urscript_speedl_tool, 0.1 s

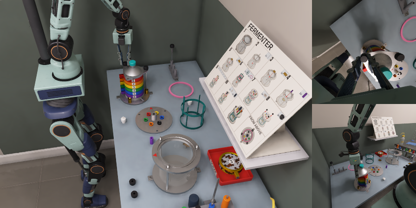R -176 859 1322, -1 100 -1, 99 1 -10, 25. Base. Camera 1065, 0 67 75, 100 0 0

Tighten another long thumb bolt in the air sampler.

speedl(in_tool([0.000, 0.000, 0.000, 0.00, 0.00, 0.00]), a=5)
rq_move(255)
set_base([0.000, 0.000, 0.00])
